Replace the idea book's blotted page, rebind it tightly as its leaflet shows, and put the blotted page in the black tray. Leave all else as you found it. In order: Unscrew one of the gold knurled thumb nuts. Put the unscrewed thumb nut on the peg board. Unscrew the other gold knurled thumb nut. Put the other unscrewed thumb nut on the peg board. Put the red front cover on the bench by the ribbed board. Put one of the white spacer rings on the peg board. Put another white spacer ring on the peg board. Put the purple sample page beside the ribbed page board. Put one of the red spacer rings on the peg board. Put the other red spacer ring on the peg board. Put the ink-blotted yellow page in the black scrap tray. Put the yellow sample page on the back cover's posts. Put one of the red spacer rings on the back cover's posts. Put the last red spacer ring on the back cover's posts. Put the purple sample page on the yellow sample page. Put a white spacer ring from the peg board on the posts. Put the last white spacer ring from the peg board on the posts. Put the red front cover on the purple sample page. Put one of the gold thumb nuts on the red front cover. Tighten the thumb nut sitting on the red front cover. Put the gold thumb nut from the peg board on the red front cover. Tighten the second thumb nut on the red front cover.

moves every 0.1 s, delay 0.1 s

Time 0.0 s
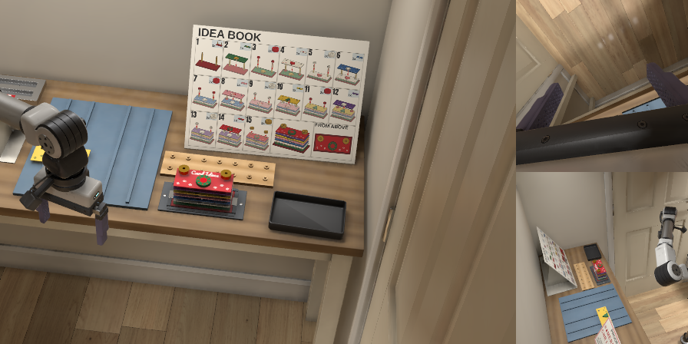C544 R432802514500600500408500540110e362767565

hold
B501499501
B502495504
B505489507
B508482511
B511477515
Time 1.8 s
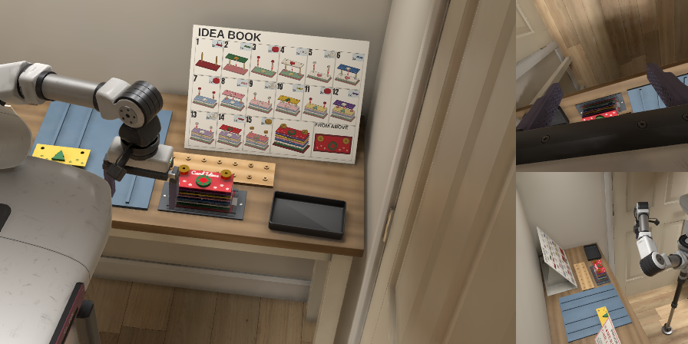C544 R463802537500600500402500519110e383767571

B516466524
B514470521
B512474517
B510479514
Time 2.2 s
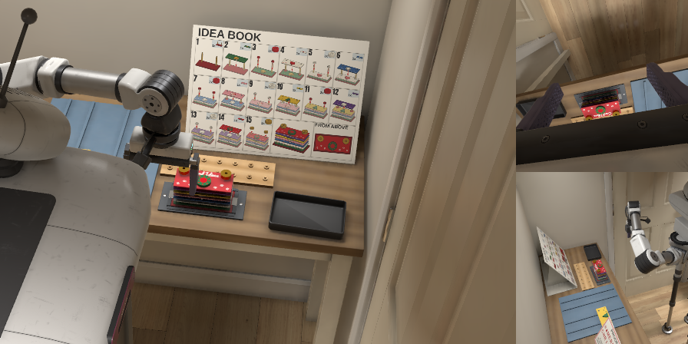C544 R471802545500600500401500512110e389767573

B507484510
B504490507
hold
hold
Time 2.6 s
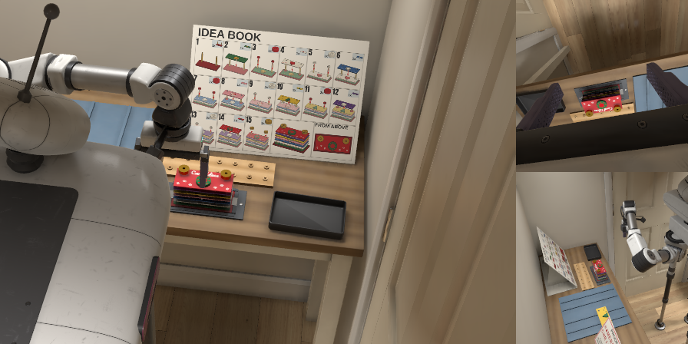C544 R475802550500600500400500509110e392767575

hold
R501503510500504500460
R502507521500509500460
R503513532500513500460e496515505
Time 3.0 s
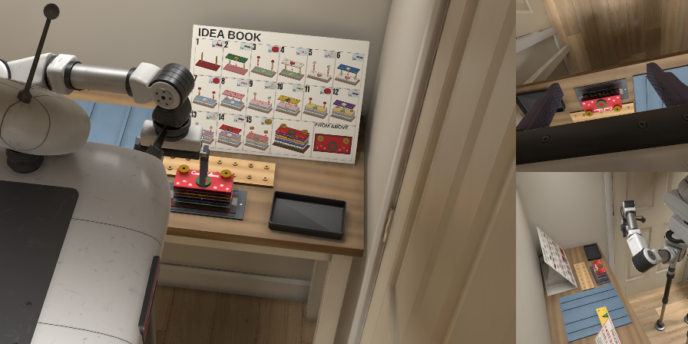C544 R475802551500600500401500511110e392768575

R504518538500516500460e492510501
R504521542500517500460e493513502
R504522543500518499460e494510501
R503524544501518499469e496511502
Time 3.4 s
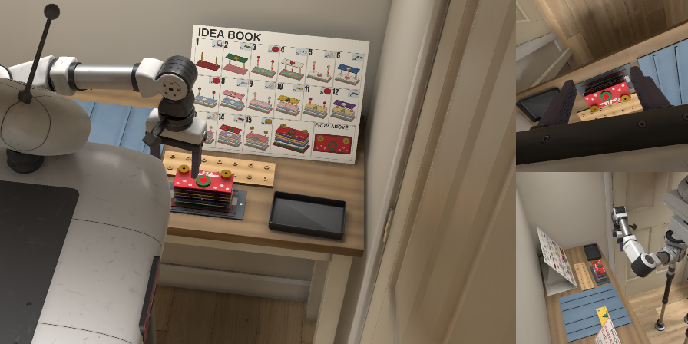C544 R476809565500600500405500531065e390774577

R503524543501517500500e497506501
R504526543501517500500e500506502
R504528543501518500500e502510504
R504530542501518500500
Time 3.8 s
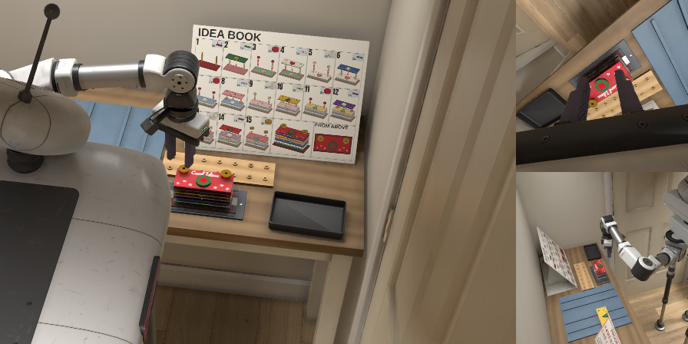C544 R477819583500600499416500554034e389777578

R503531538501516500500
R503528529501511500500
R502523518501507499500
R501514508501504499500
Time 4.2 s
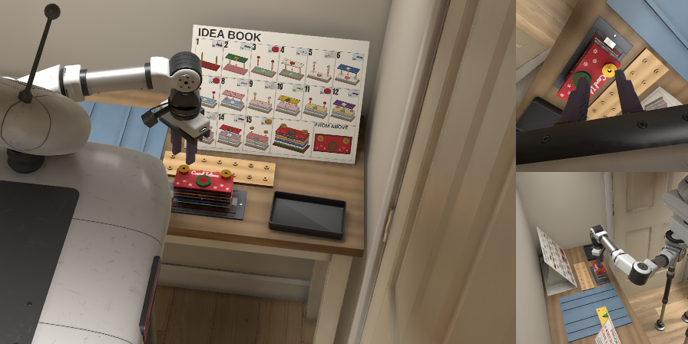C544 R478831598500600500429500571034e391785581

hold
R500500500500500500500
hold
R500500501
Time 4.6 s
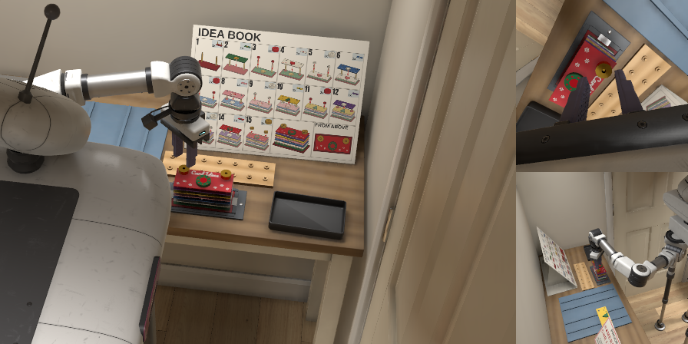C544 R479834600500600500432500573034e391787581

R500503501500503500500
R499506501500507500500
R500508501500509500500
R500509501500510500500
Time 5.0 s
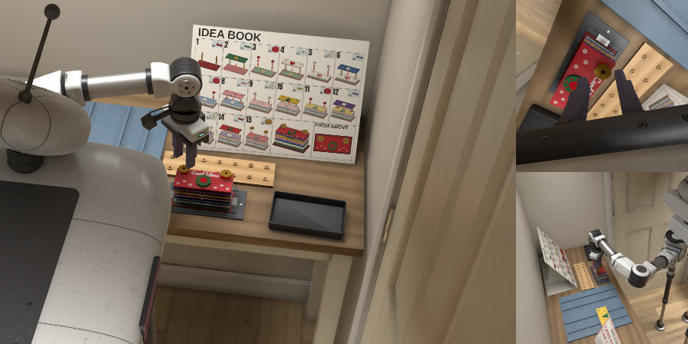C544 R479836600500600500436500577034e391788581

R500510500500510500500
R500510500500510500500
R500510500500510500500
R500509500500510500500
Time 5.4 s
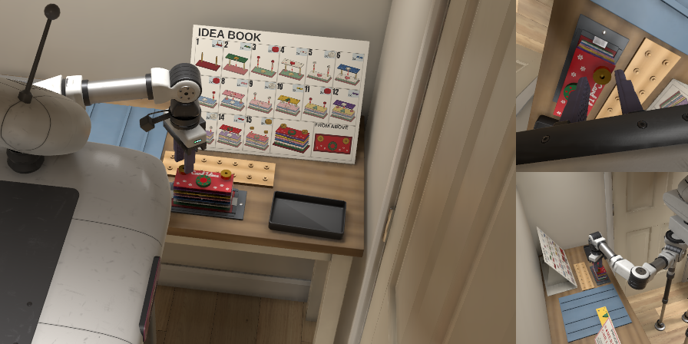C544 R479840600500600500448500585034e391791582

R500508500500508500500
R500506500501506500500
R500505500501505500500
R499504500500504500500
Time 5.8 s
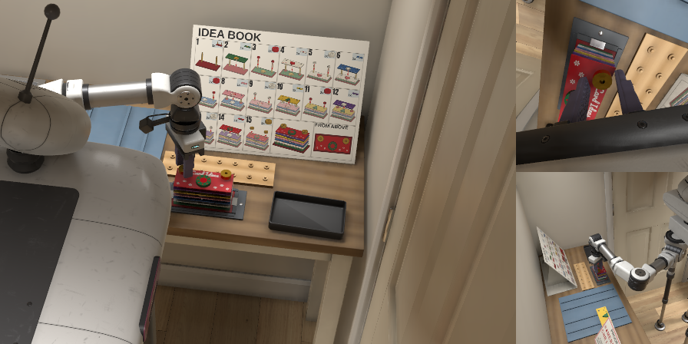C544 R479843600500600500458500591034e391793582

hold
hold
hold
R501500500500500500476
hold
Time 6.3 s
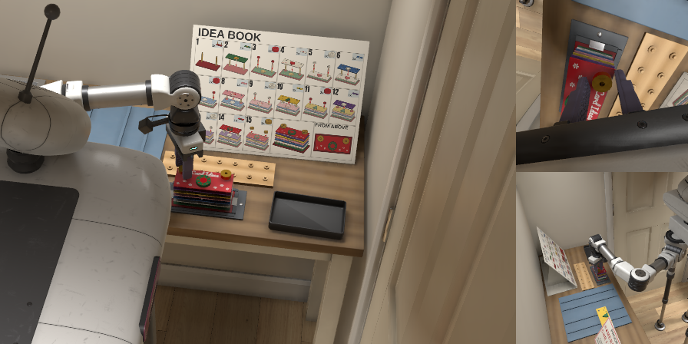C544 R478844600500600500460500592034e390794582

R500500500
hold
hold
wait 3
R500500500500477500500
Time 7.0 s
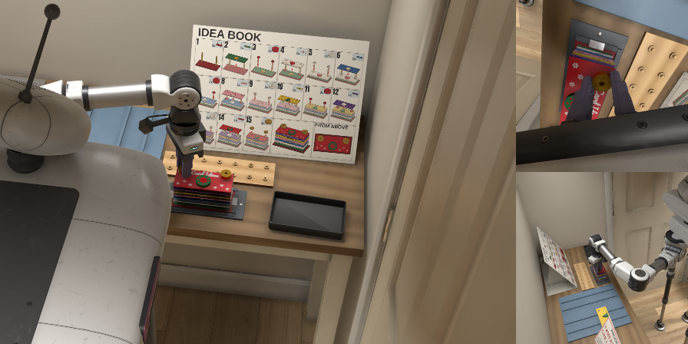C544 R479844600500600500460500592023e391794582

R500500500500454500500
R500500500500442500500
R500500500500442500500
R500500500500442500500
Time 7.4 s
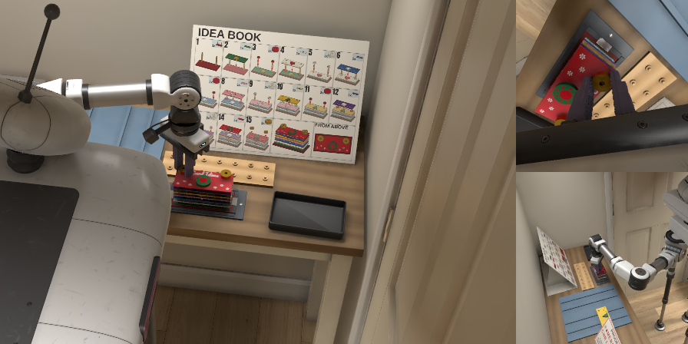C544 R478844600500600500421500561023e390791582

R500500500500442500500
R500500500500442500500
R500500500500442500500
R500500500500442500500
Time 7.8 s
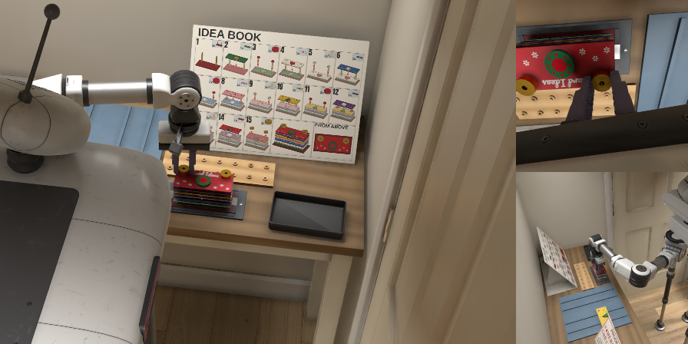C544 R478844600500600500401500483023e390787581

R501500500500442500500
R501499500500441499500
R501499500500441499500
R500499500500442500500
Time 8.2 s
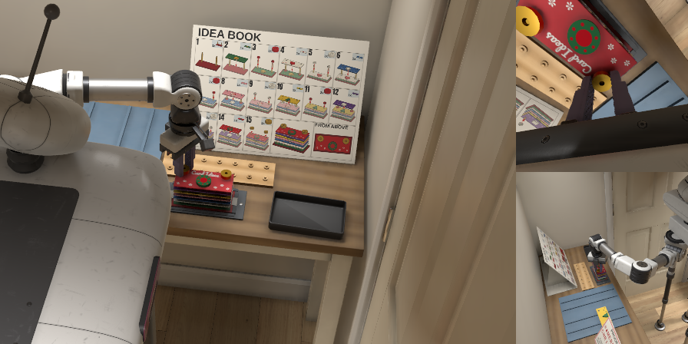C544 R478844600500600500445500416023e391782580

R500499500500442500500
R500500500500442500500
R500500500500442500500e501489497
R500499500500442500500e500499500
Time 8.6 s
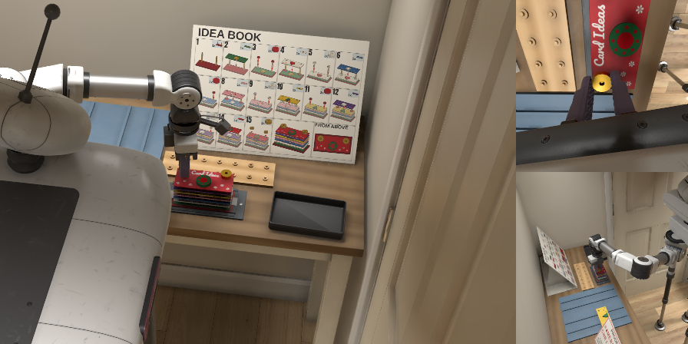C544 R478844600500600500524500403023e391776578

R500499500500442500500e499503501
R500499500500442500500
R500499500500441499500e500499499
R500499500500441500500e498502500
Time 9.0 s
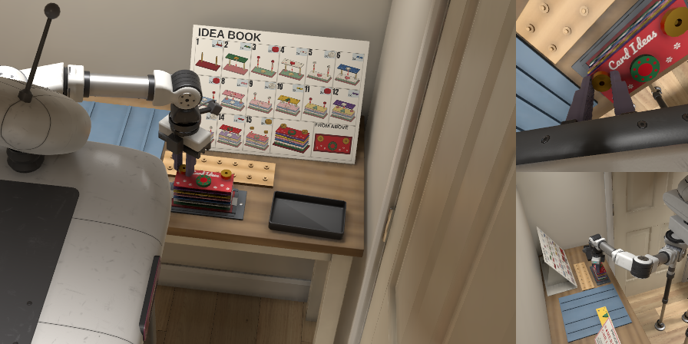C544 R478844600500600500587500451023e392775578

R500500500500442500500
R500499500500442500500e500499500
R500499500500442500500e499504501
R500500500500442500500
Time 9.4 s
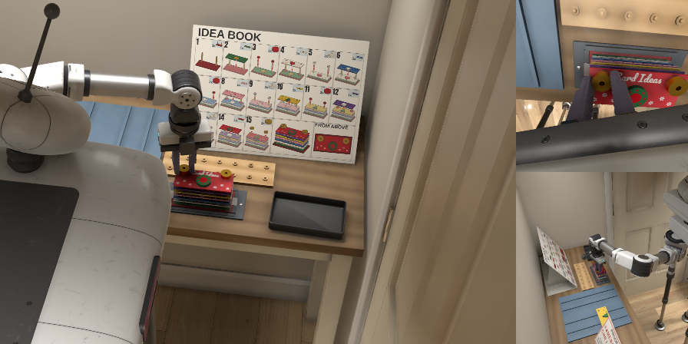C544 R478844600500600500595500531023e392775578

R500500500500442500500
R500499500500442500500
R500499500500445500510
R500499500500464500509
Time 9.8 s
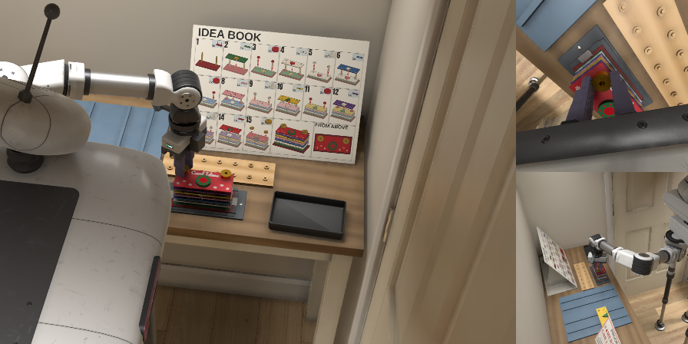C544 R478844600500600500543500590023e392771577

hold
hold
R500500500500500500500
hold
hold
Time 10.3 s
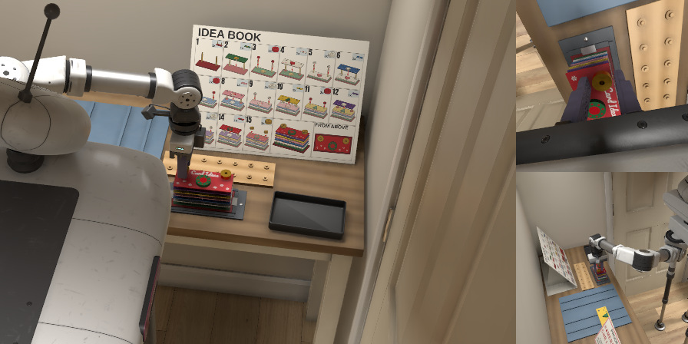C544 R478843600500600500512500599032e393768576

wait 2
R500500500500523500500e497512504
R500500500500546500500
R500501501500557500500
R500501501500558500500
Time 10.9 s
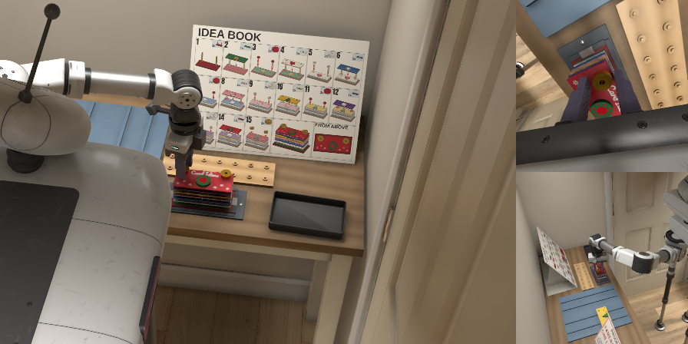C544 R479843600500600500541500591032e392772577

R500500500500558500500
R500500499500558500500
R500500500501558500500
R500500500501558500500
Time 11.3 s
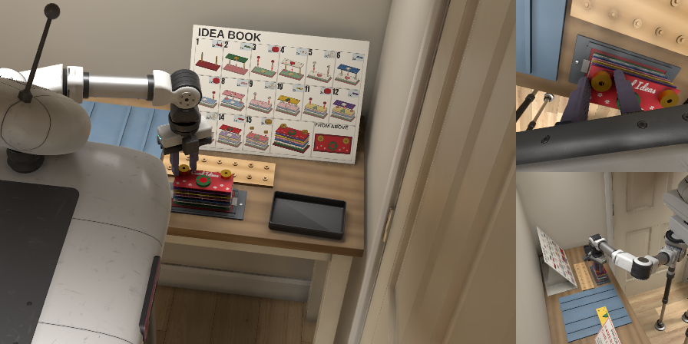C544 R479843600500600500595500532032e391778579

R500500500500558500500
R500500500500559500500
R500500500500559500500
R500501500500558501500
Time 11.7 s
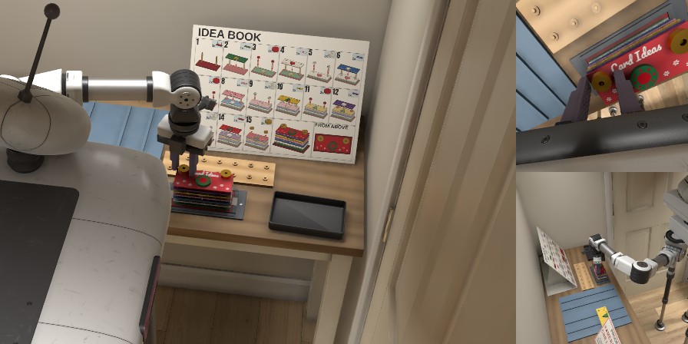C544 R479843600501600500588499452032e390783580

R500500500500558500500e500514503
R500500500500558500500
R499500500500558500500
R500500500500558500500
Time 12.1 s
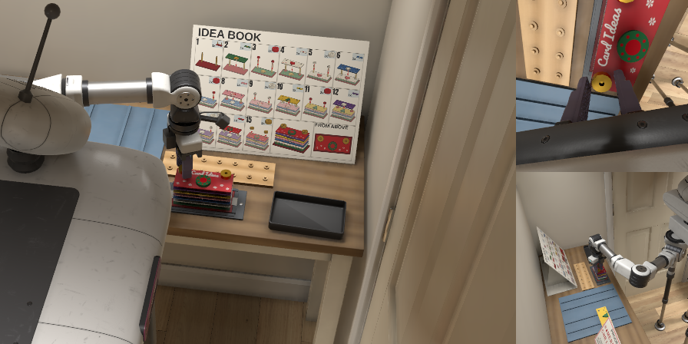C544 R479843600500600500525500403032e390789581

R500500499500558500500
R500501500500559500500
R500501500500559500500
R500500500500558500500
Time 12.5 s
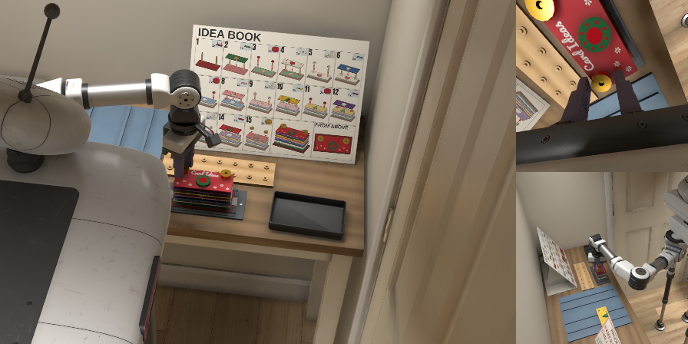C544 R478843600500600500446500416032e390792582

R500500500501558500500
R500500500500558500500
R500500500500558500500e503511502
R500500500500558500500
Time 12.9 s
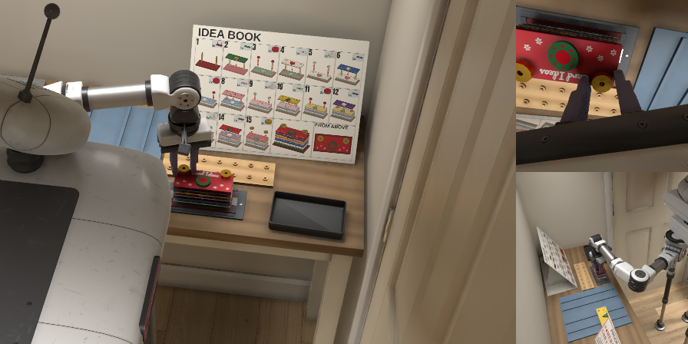C544 R478843600500600500402500482032e391795582

R500500500500558500500
R500500500500558500500
R500500500500559500500
R500500500501555500500
